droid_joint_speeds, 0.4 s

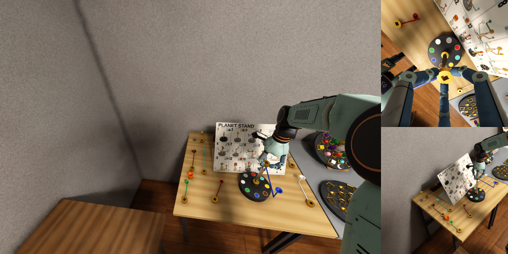R joints 9 22 93 3 57 53, 502 -74 216, 0 2 -100, 44 -90 -2, 27, tips 0 -21 146, 19 11 145, -19 10 145. Torso joints 288. Base. Camera 58 221 733, 79 10 -61, 12 -99 0

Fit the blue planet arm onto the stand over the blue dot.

[0.00, 0.03, 0.02, 0.00, -0.06, 0.00, 0.92, 0.000, 0.000, 0.000, 0.000, 0.000, 0.000, 0.000, 0.000, 0.000, 0.000, 0.000, 0.000, 0.000]
